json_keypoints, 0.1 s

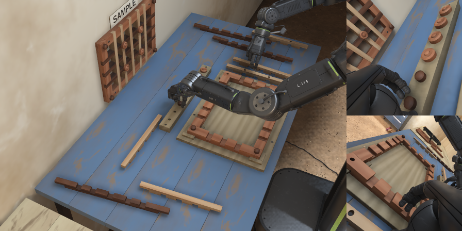R 426 -131 86, 0 0 -100, 3 100 0, 39, tips 12 14 105, 20 65 105, 5 65 105, -8 34 56, -18 33 50. L 635 188 38, 0 1 -100, -83 56 0, 28, tips 12 -19 104, 20 -60 105, 5 -60 105, -8 -34 55, -17 -33 50. Base. Camera 173 1231 1102, 30 -64 -71, -90 -44 1
{"right": {"points": [426.0, -131.4, 206.4, 425.7, -160.4, 86.4, 427.2, -101.9, 86.5], "thumb": [12.4, 13.8, 104.7], "index": [20.0, 64.8, 105.4], "middle": [5.0, 65.0, 105.4], "ring": [-8.3, 33.9, 55.7], "little": [-17.7, 33.2, 50.2]}, "left": {"points": [634.6, 187.5, 158.2, 615.3, 201.5, 38.2, 654.9, 174.6, 38.2], "thumb": [12.4, -19.2, 104.5], "index": [19.5, -59.8, 105.1], "middle": [4.9, -59.5, 104.9], "ring": [-8.0, -33.9, 55.2], "little": [-17.5, -33.0, 49.9]}, "base": [0.0, 0.0, 0.000]}

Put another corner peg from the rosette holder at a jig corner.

{"right": {"points": [426.5, -131.1, 206.3, 426.2, -158.6, 86.3, 427.6, -103.1, 86.4], "thumb": [12.4, 17.3, 104.2], "index": [20.0, 62.8, 104.9], "middle": [5.0, 63.0, 104.9], "ring": [-8.3, 34.1, 55.3], "little": [-17.5, 33.2, 50.4]}, "left": {"points": [634.7, 187.6, 156.7, 618.8, 199.3, 36.6, 651.7, 176.9, 36.7], "thumb": [12.4, -24.2, 104.5], "index": [19.5, -55.8, 105.1], "middle": [4.9, -55.5, 104.9], "ring": [-8.0, -33.2, 54.5], "little": [-17.8, -33.1, 49.8]}, "base": [0.1, 0.0, 0.000]}
